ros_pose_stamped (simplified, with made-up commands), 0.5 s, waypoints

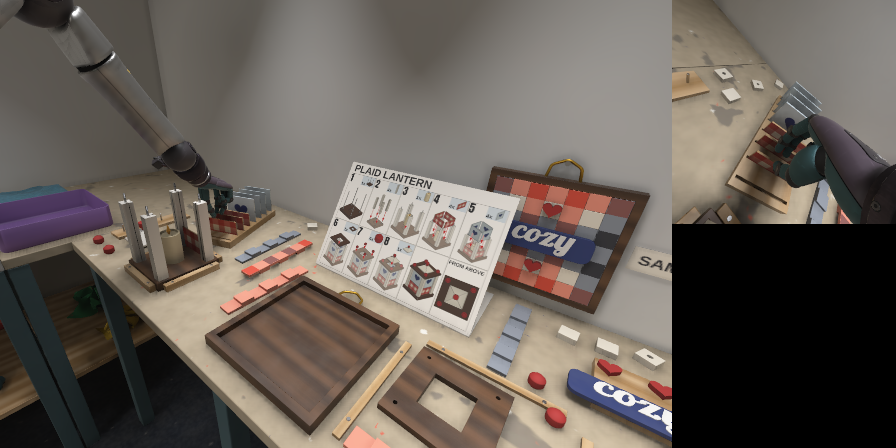R 641 225 88, 6 3 -100, 90 44 7, 11, tips 15 34 124, 23 60 125, 6 60 125, -10 40 66, -22 39 59. Base. Camera 239 -646 466, 67 62 -41, 69 -72 4
pose: {position: {x: 0.6409, y: 0.2245, z: 0.0882}, orientation: {x: 0.529, y: 0.848, z: 0.031, w: 0.017}}
gripper: {position: 0.0114}
thumb: {thumb_x: 0.0150, thumb_y: 0.0336, thumb_z: 0.1242}
index: {index_x: 0.0234, index_y: 0.0600, index_z: 0.1252}
middle: {middle_x: 0.0063, middle_y: 0.0602, middle_z: 0.1251}
ring: {ring_x: -0.0097, ring_y: 0.0399, ring_z: 0.0661}
little: {little_x: -0.0215, little_y: 0.0393, little_z: 0.0594}
base: {forward: 0.0000, left: 0.0000, turn_left: 0.000}

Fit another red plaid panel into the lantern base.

pose: {position: {x: 0.6409, y: 0.2238, z: 0.0621}, orientation: {x: 0.529, y: 0.848, z: 0.030, w: 0.017}}
gripper: {position: 0.0116}
thumb: {thumb_x: 0.0151, thumb_y: 0.0334, thumb_z: 0.1243}
index: {index_x: 0.0234, index_y: 0.0598, index_z: 0.1253}
middle: {middle_x: 0.0062, middle_y: 0.0596, middle_z: 0.1252}
ring: {ring_x: -0.0097, ring_y: 0.0399, ring_z: 0.0662}
little: {little_x: -0.0208, little_y: 0.0391, little_z: 0.0589}
base: {forward: 0.0000, left: 0.0001, turn_left: 0.000}
